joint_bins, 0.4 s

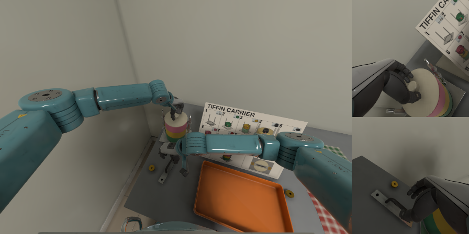R joints 64 25 -92 109 39 -54 33, 377 31 89, -1 -1 -100, 50 87 -1, 45, tips 15 17 124, 21 77 125, 4 77 125. L joints 88 17 -95 80 60 -52 43, 572 -3 189, -1 0 -100, -86 52 1, 41, tips 15 -20 124, 21 -78 125, 4 -74 125. Torso joints 351. Base. Head 0 46. Camera 134 0 628, 69 0 -72, 0 -100 0

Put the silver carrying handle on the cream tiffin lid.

124 126 127 124 124 131 128 93 128 132 128 127 124 128 128 124 128 142 144 138 151 141 113 122 105 128 128 128 128 130 128 129 128 128 128 128 128 128 128 128
